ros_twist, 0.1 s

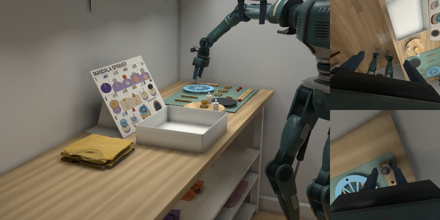R 143 -815 55, 11 -24 -96, -92 -40 -1, 42. L 507 51 477, 0 0 -100, 0 -100 0, 110. Base. Camera 1766 1499 668, -50 -82 -28, -86 52 0

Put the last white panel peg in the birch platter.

right_twist: {linear: {x: 0.005, y: -0.001, z: -0.032}, angular: {x: 0.00, y: 0.00, z: 0.00}}
right_gripper: {position: 0.042}
left_twist: {linear: {x: 0.000, y: 0.000, z: 0.000}, angular: {x: 0.00, y: 0.00, z: 0.00}}
left_gripper: {position: 0.110}
cmd_vel: {linear: {x: 0.000, y: 0.000}, angular: {z: 0.00}}
